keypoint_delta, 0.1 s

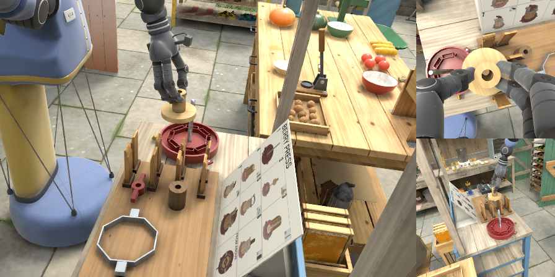R -29 549 986, 35 93 -15, -37 -1 -93, 28, tips 0 -25 176, 15 26 178, -15 25 178. Base. Camera 1689, 6 58 81, 99 -10 0

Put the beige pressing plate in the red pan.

R497500540495501493508502518t500518493i500486496m500486496 B500500500
